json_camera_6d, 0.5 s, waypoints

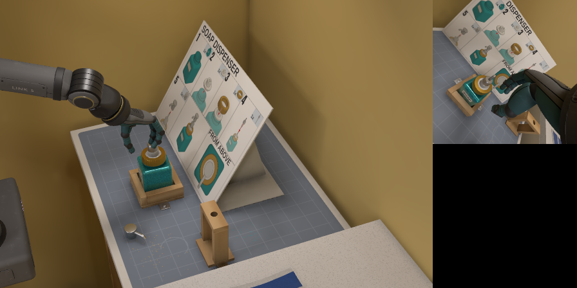R -162 2 1427, 1 79 62, 88 -30 36, 35, tips 12 15 104, 20 63 105, 5 63 105. Base. Camera 1069, -1 -78 -63
{"arm": {"position": [-0.162, 0.002, 1.427], "rotation": [-0.468, -0.541, 0.699, 0.884, -0.296, 0.362], "gripper": 0.035, "thumb": [0.012, 0.015, 0.104], "index": [0.020, 0.063, 0.105], "middle": [0.005, 0.063, 0.105]}, "base": [0.000, 0.000, 0.000]}

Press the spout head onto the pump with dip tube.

{"arm": {"position": [-0.188, 0.150, 1.417], "rotation": [-0.847, -0.324, 0.422, 0.532, -0.533, 0.658], "gripper": 0.036, "thumb": [0.012, 0.015, 0.104], "index": [0.020, 0.063, 0.105], "middle": [0.005, 0.063, 0.105]}, "base": [0.000, 0.000, 0.000]}
